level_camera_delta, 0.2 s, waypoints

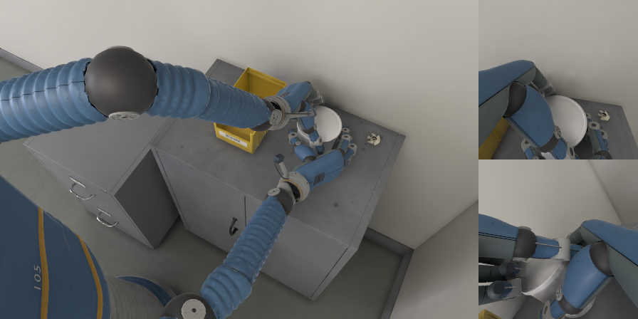R 226 1049 682, 1 34 94, 100 0 -1, 134, tips 27 -5 198, 37 155 200, 7 155 200, -22 156 194. L 219 988 684, 56 83 -6, -10 0 -99, 104, tips 27 15 197, 27 -160 200, 10 -70 120, -19 -65 106. Camera 1118, -2 87 49, 100 3 0

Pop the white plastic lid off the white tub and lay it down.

R499500500500500500489t500507500i500494500m500495500r500494500 L500499500500500500477t500492501i500502500m500500500r500500500
